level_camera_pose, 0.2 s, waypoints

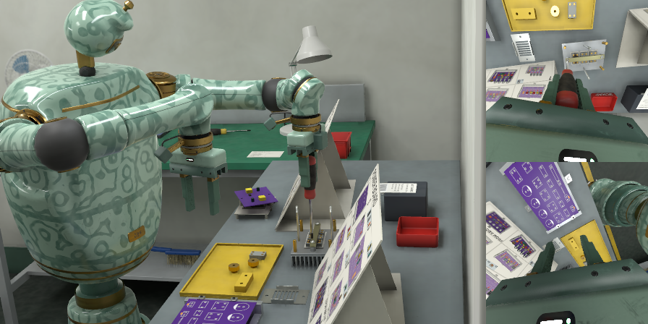R -126 510 1413, -1 100 0, -84 -1 54, 50. L 108 538 1620, -1 100 -1, 50 1 87, 29. Base. Camera 754, -2 29 96, 100 8 0
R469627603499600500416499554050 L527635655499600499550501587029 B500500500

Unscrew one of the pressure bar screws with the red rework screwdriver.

L527636655498600500594502533019
